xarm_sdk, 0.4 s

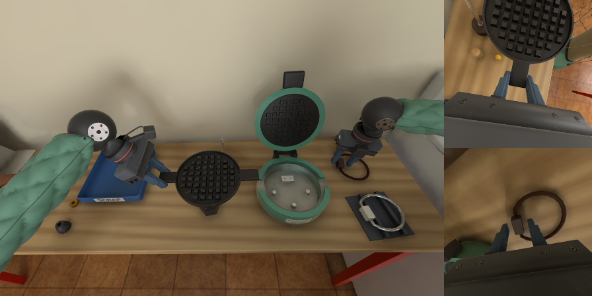R 671 -86 31, 3 12 -99, -21 -97 -12, 40. L 551 473 145, 0 -47 -88, -100 0 0, 32. Camera 243 274 601, 67 6 -74, 1 -100 -7
right.set_servo_cartesian([671.2, -86.2, 31.3, -173.0, -0.2, -12.0])
right.set_gripper_position(310)
left.set_servo_cartesian([551.0, 473.1, 144.6, 180.0, -28.1, -90.0])
left.set_gripper_position(251)

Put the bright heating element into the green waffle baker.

right.set_servo_cartesian([652.7, -95.5, 98.5, -178.6, -0.1, -6.4])
left.set_servo_cartesian([550.7, 473.2, 145.6, 180.0, -28.6, -90.0])
left.set_gripper_position(173)
